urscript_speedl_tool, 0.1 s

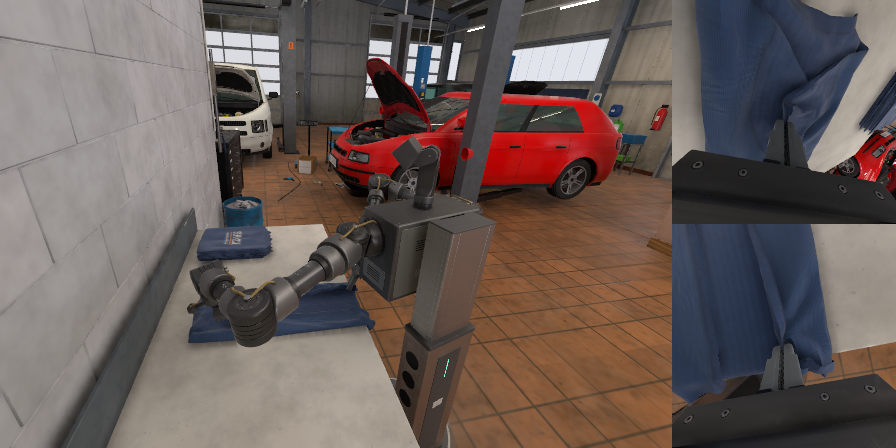R 91 769 1097, -36 93 -9, -22 0 98, 3. L -339 741 883, 2 83 56, -19 -54 82, 3. Base. Camera 805, 2 40 91, 100 -4 0

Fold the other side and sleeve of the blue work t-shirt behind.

speedl(in_tool([0.000, 0.000, 0.000, 0.00, 0.00, 0.00]), a=5) # right
rq_move(243) # right
speedl(in_tool([0.000, 0.000, 0.000, 0.00, 0.00, 0.00]), a=5) # left
rq_move(242) # left
set_base([0.000, 0.000, 0.00])
